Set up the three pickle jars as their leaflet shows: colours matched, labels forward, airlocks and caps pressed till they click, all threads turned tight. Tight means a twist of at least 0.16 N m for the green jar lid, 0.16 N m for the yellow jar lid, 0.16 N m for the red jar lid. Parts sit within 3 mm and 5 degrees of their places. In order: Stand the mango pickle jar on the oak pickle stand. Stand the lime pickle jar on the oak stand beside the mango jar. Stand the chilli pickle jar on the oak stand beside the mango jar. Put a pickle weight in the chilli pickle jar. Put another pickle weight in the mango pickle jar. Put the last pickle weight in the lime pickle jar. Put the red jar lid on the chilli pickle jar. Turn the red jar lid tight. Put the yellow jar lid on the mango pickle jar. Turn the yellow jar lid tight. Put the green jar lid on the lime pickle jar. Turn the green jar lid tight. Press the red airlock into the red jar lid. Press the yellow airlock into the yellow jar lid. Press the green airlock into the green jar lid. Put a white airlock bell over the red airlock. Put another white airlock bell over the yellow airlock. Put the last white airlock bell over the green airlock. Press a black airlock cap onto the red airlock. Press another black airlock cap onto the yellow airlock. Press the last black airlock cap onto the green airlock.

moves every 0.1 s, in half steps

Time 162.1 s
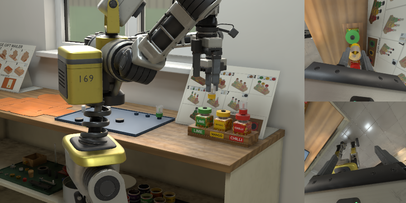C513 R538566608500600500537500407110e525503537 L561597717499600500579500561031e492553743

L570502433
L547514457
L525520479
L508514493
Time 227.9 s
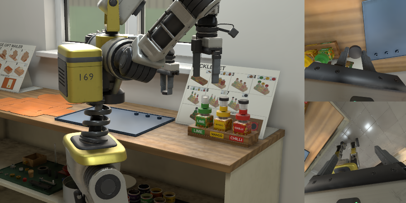C513 R538566608500600500537500407110e525502537 L517603733499600500446500584038e450553758

L622466463
L619468462
L611472464e611484464
L600480469
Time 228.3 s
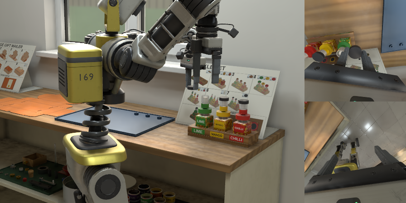C513 R538566608500600500537500407110e525502537 L542596725499600500445500584038e477551752

L570494478
L541506488
L517508497
hold
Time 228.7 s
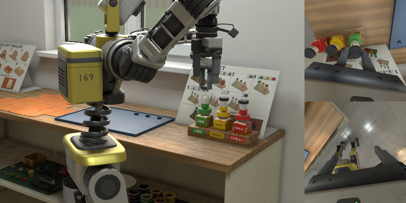C513 R538566608500600500537500407110e525502537 L553595721500600500446500584038e486551747

hold
hold
L499518498
L499532498
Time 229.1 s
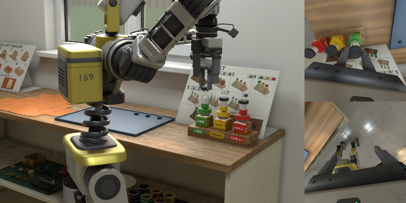C513 R538566608500600500537500407110e525502537 L553597721500600500446500584038e486551747

L500536500
L500534500
L500532500
L500526500
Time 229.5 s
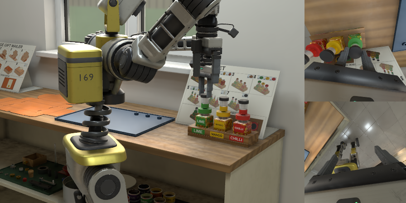C513 R538566608500600500537500407110e525502537 L553604721500600500446500584038e486554747

L498528501
L498536501
L498536501
hold
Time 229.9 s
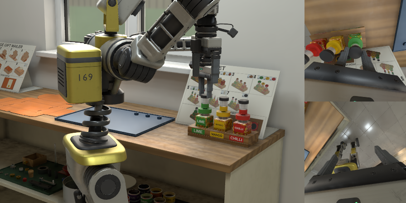C513 R538566607500600500537500407110e525502537 L553604721502600501446500584038e486555747

L498536501
hold
L498534501
L498518501
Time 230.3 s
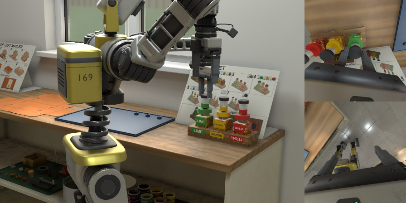C513 R538566607500600500537500407110e525503537 L553604721501600501446500584038e486555747

L498504501498500504514
L498502501499500503500
L500498500
hold
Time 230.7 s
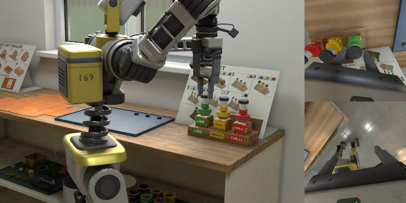C513 R538566608500600500537500407110e525503537 L553604721500600500446500584052e486555747

L500496500
L500484500
L499468498500500500540
L494450490500496500540
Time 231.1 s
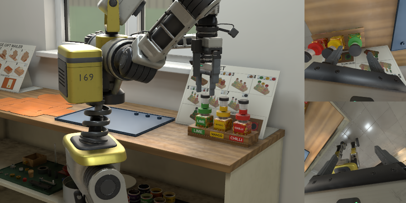C513 R538566608500600500537500407110e525502537 L553599721500600500445500584088e486553747

L485440478500492500537
L467452454500482500500
L452470433500474500500
L448486424500472500500
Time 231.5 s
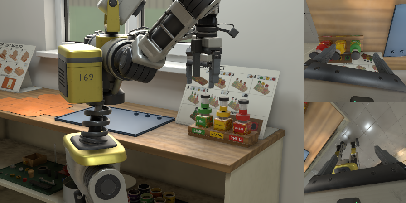C513 R538566608500600500537500407110e525502537 L545590710501600500433500575109e485550748

L449496427498474501500
L460500442498482501500
L474502462
L487502482
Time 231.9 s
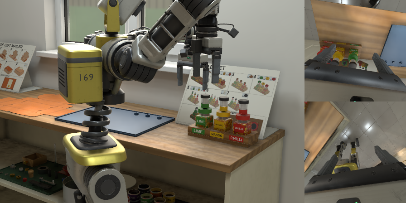C513 R538566608500600500537500407110e525502537 L537590699501600500426500567109e485550748

hold
L500500500
hold
hold
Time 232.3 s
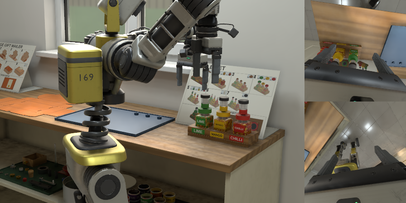C513 R538566608500600500537500407110e525502537 L537590699500600500426500567109e486550748

hold
hold
hold
hold
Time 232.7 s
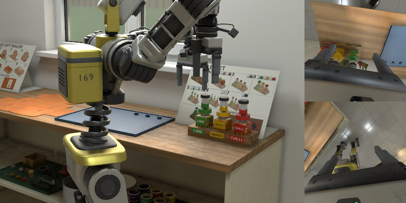C513 R538566608500600500537500407110e525502537 L537590699500600500426500567109e486550748

done
